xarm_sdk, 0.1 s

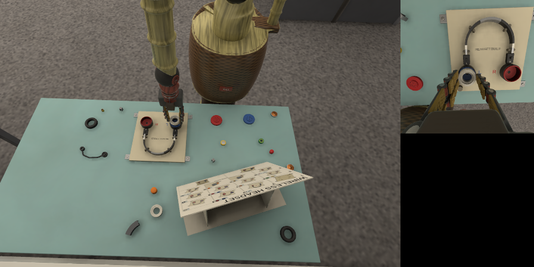R 352 -236 82, 0 0 -100, 1 -100 0, 46. Base. Camera 851 -122 887, -47 1 -88, -3 100 2
arm.set_servo_cartesian([351.8, -236.3, 82.0, -180.0, 0.0, 0.4])
arm.set_gripper_position(295)
base.move(0.0, 0.0, 0.0)

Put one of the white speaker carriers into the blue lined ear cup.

arm.set_servo_cartesian([348.0, -235.3, 75.6, -179.9, 0.2, 0.5])
arm.set_gripper_position(236)
base.move(0.2, 0.1, 0.0)
